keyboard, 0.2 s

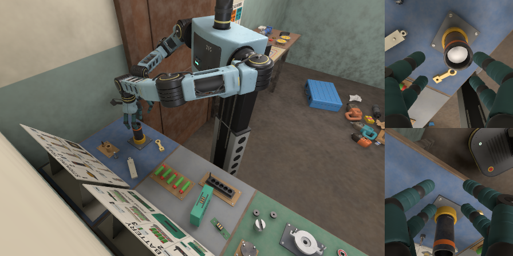R -256 692 877, -1 100 -6, 100 1 -5, 34, tips 19 -25 131, 19 25 131, -19 25 131, -19 -25 131. L -273 654 724, 0 100 0, 8 0 100, 58, tips 19 37 131, 19 -37 131, -19 -37 131, -19 37 131. Base. Camera 1675, 1 69 72, 100 -2 0

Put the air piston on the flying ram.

R> a21 f1 s19 k3 q12 j3 x1 L> d13 r2 s41 q3 x2 index 0 1 0 middle 0 1 0
